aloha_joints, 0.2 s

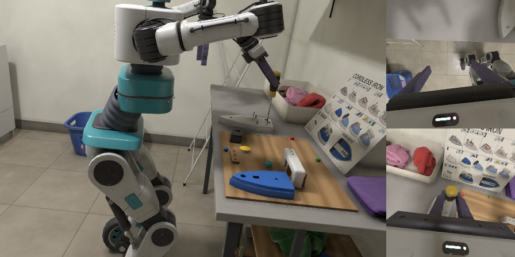R joints 107 15 -96 109 -117 87 -82, 523 -7 209, 67 -2 -74, -3 -100 0, 33. L joints 109 85 -83 128 -71 109 -133, 300 356 211, 0 0 -100, 0 -100 0, 128. Torso joints 301. Base. Camera 24 -1151 451, 16 92 -36, 99 -14 10
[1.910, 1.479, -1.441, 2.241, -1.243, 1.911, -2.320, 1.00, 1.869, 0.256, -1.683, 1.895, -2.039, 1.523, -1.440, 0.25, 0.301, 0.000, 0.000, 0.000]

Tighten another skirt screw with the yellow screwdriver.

[1.910, 1.479, -1.441, 2.241, -1.243, 1.911, -2.321, 1.00, 1.852, 0.254, -1.701, 1.908, -2.065, 1.516, -1.417, 0.18, 0.301, 0.000, 0.000, 0.000]
